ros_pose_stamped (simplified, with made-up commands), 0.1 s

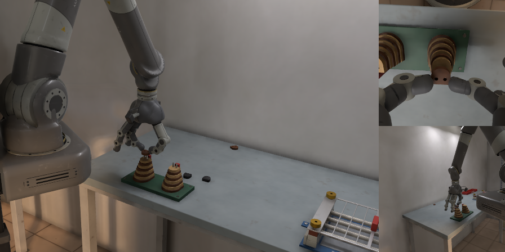R 422 144 102, 0 0 -100, -44 90 0, 20, tips 0 -24 159, 30 95 176, 0 19 160, -30 95 176. Base. Camera -145 -922 638, 53 77 -35, 83 -55 5
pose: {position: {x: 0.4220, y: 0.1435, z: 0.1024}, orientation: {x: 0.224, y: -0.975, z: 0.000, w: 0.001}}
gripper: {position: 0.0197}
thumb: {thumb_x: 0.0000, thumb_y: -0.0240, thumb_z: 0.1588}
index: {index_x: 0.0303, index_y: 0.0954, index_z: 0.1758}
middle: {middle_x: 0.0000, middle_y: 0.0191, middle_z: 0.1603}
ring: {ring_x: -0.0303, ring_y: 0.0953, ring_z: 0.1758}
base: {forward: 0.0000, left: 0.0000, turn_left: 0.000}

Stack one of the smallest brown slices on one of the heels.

pose: {position: {x: 0.4215, y: 0.1435, z: 0.1002}, orientation: {x: 0.224, y: -0.975, z: 0.000, w: 0.001}}
gripper: {position: 0.0050}
thumb: {thumb_x: 0.0000, thumb_y: -0.0132, thumb_z: 0.1534}
index: {index_x: 0.0303, index_y: 0.0958, index_z: 0.1758}
middle: {middle_x: 0.0000, middle_y: 0.0035, middle_z: 0.1521}
ring: {ring_x: -0.0303, ring_y: 0.0955, ring_z: 0.1757}
